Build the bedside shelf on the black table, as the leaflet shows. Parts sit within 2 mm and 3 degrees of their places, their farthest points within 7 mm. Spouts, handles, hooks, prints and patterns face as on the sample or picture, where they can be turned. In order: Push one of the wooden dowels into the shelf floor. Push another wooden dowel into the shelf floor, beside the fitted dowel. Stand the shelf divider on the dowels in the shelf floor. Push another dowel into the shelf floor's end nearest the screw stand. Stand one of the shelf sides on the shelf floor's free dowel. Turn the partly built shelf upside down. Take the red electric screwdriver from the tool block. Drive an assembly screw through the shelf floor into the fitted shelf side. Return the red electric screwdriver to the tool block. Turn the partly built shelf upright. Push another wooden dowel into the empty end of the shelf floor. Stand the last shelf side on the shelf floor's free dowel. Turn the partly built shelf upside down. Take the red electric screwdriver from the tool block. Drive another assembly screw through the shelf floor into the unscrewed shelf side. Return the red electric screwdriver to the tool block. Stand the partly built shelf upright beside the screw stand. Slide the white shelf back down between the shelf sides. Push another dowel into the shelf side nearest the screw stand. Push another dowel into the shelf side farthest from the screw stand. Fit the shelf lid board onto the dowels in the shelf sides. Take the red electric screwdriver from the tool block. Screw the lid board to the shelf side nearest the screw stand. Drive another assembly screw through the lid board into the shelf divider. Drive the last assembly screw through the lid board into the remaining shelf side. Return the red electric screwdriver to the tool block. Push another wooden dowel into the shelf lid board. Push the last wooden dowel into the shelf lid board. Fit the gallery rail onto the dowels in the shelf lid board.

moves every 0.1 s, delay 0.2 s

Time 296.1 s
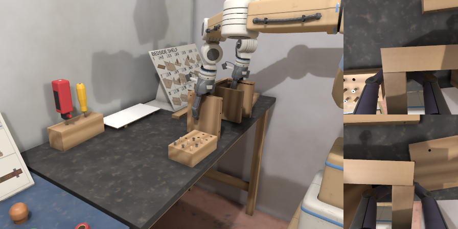C521 R569588535488599509562500579009t500486644i500511645e628503530 L525588479488599510562500578008t500511645i500486646e543503422

R501483499505500506500 L501483499504500506500
R500480499507500509500 L501479499507500509500
R499479499509500512500e514490515 L500479499510500512500
R500482500511500514500e512491512 L500482500511500514500
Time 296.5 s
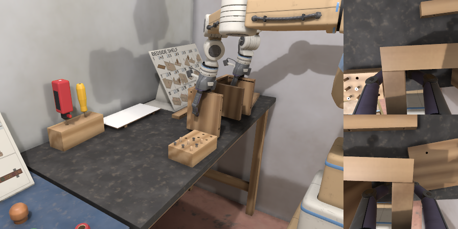C521 R569583535482597515562500579009t500486644i500511645e633501535 L525583479481597514562501578008t500511645i500486646e540501417

R500485500512500515500e511493511 L500485501512500515500
R499487500512500516500 L500487501513500515500
R499488499512500516500 L500489501513500515500
R498488500512500516500 L499489502512500515500
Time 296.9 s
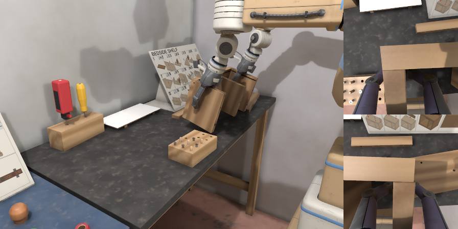C521 R567577536463588530562500578009t500486644i500511645e638498540 L524577480462588529562500579008t500511645i500486646e535500410

R499493500512500515500 L500493502512501515500
R498496500512500515500 L500495502512501516500
R498499500512500515500 L500498501512500515500
R498500500512500515500 L500500502512500515500
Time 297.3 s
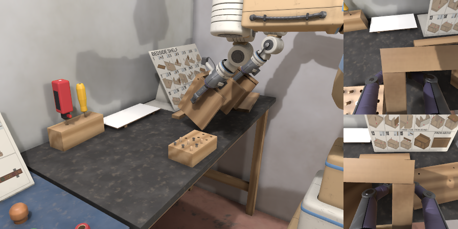C521 R566574537445571544562500578009t500487644i500512645e639501541 L522574481445571544562500578008t500511645i500486646e534503408

R498502500512500515500 L500503502512500515500
R498505500512500516500 L499505501512500516500
R499508501512500515500 L499507501512500516500
R499508502513500515500 L498508501512500515500
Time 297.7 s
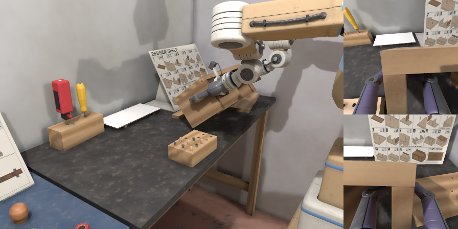C521 R564575538431548554562500578009t500487644i500512645e638507540 L521575483431548554562500579008t500511645i500486646e536509410

R498508503512500514500 L497509501511501514500
R498509502510500512500 L497509500510501512500
R500509501507500509500 L499508499507500509500
R503508499504500506500 L502508498504500506500
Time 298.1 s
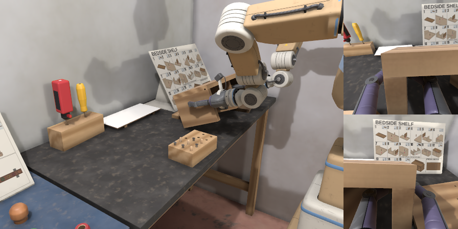C521 R563579539424523561562500578009t500487644i500511645e629511530 L519578484424523560562500578008t500511645i500486646e543510421

R505506497502500503500 L505506496502500503500
R507505495 L507505494
R509505493 L508505493
R510505493 L508505492
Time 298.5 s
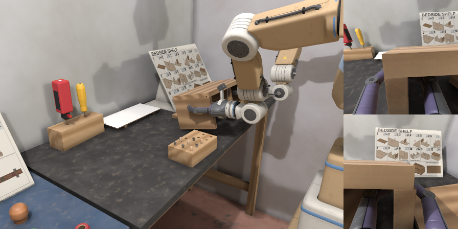C521 R563582539422514561562501578009t500487644i500512645e628516526 L520582483422514561562500579008t500511645i500486646e546516423

R509505494 L508506493
R507505495 L507505494
R505503496 L505504495
R504501497 L503502496
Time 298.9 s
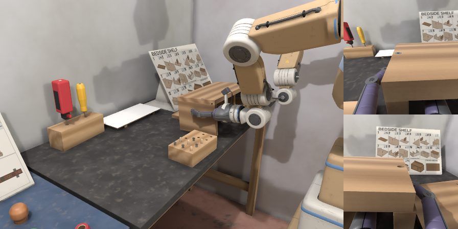C521 R567585536422514561562501578009t500487644i500512645e629519526 L523585480422514561562500579008t500511645i500486646e547519422

L502501498
R502499499
hold
hold
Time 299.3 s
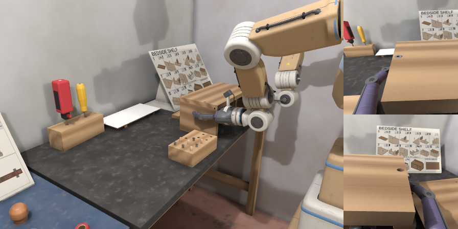C521 R568586535422514561562501578009t500487644i500512645e629520526 L524586480422513561562500579008t500511645i500486646e547520422

R500499499 L502499499
R499499498 L503498500
L502497500
hold
hold
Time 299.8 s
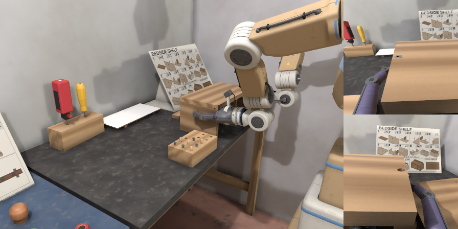C521 R567586535422514562562500578009t500487644i500512645e629520525 L524586480422514561562500579008t500511645i500486646e547520422

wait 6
L502498500
R501498499
R501499499500500500500t500528483i500458470 L501499499500500500500t500471482i500544469
Rt500510496i500483493 Lt500489495i500518493
R502500499t500499500i500501500 L502499499t500501500i500499500
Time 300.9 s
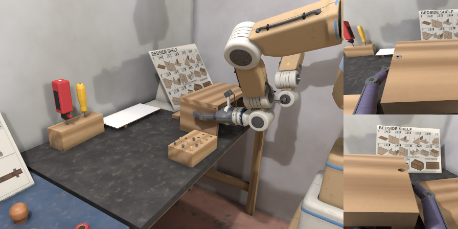C521 R568586535423514562562500578009t500487644i500512645e629520525 L524586479422514561561500579008t500511645i500486646e547520422

R503500498499500498500t500497500i500503500 L503500498498500498500t500503500i500497500
R505500497497500496500t500496500i500504500 L504501496497500496500t500505500i500496500
R507501496494499493500t500490500i500511500 L506503493495500493500t500512500i500490499
R509504494492499490500t500490501i500511500 L508505492492500490500t500512501i500491500
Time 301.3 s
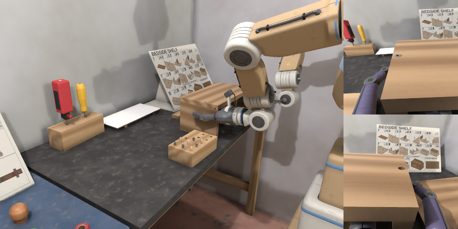C521 R568587534423517562562500578016t500483645i500515646e629520527 L525586479422517560561500579015t500515645i500482647e546519421

R509507492491500487500t500494501i500508501 L509508492490500487500t500508501i500494500
R510508492489500486500 L510510491489500486500
R510509492488500485500 L511509491488500485500
R510508491487499485500 L512508492488500484500
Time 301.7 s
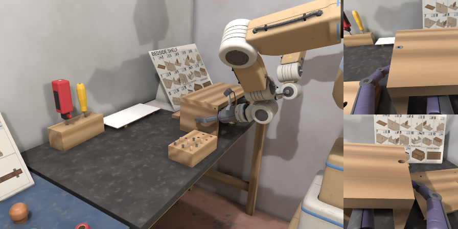C521 R572591532428538558562500578034t500474646i500525647e634517533 L528591475427538557561500579034t500526646i500475646e541518414

R510506491488499485500 L511506493489501484500
R511504491488500484500 L512505492488501485500
R512502491488500484500 L512502491488500485500
R513500491488500485500 L512500490488500485500
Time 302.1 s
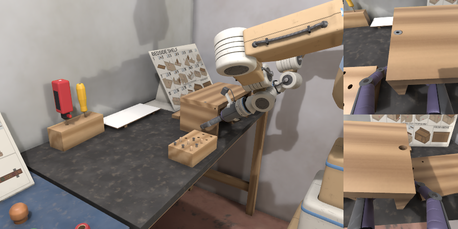C521 R576595528439563548562500579034t500474646i500525647e643522540 L533595472439563548562500579034t500526646i500475646e537524403

R513497489488500485500 L513496490488500485500e502501504
R514495489488500485500e492485500 L513494489488500485500e500483512
R513490489488501485500e489475501 L513490489488499485500e495470516
R512486490489501486500e489470501 L512485490488499487500e493464515
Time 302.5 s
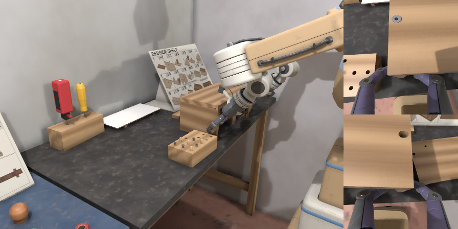C521 R582595524454582535561500579034t500474646i500525647e643521540 L539595468455582536562499578034t500526646i500475646e537526403

R511477491492500489500e490464501 L511477491491500489500e495459513
R510469492494500492500e491458501 L510469492493500492500e494454509
R508459493496500495500e493449500 L506461490495500494500e494448503
R505453495e496444498 L500456488496500495500t500506500i500494500e494444496
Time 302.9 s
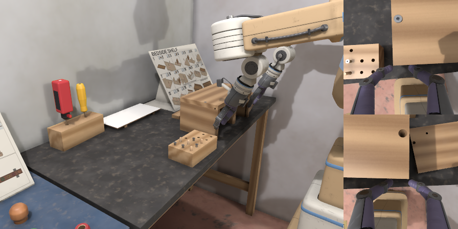C521 R587587520468592525562500579034t500474646i500525647e640506541 L543587464469592525562500579034t500526646i500475646e535509407

R503452497500500499500e500443495 L492457481494500494500t500514500i500486500e494445485
R502456498e503448493 L485464474492500491500e494448473
R500467498e504461493 L478480467491500488500e494461466
R500476499e504471494 L473494462490500486500e495473466
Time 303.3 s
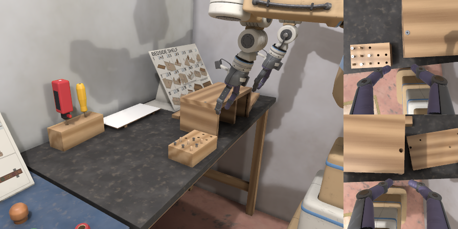C521 R589569519470592523562500579034t500474646i500525647e639484540 L541572456478596517562500579055t500537646i500465647e532488401

R500488500e502485496 L473509463490500487500e495493475
L477517467491500488500
L483517474492500491500
L488512482495500494500
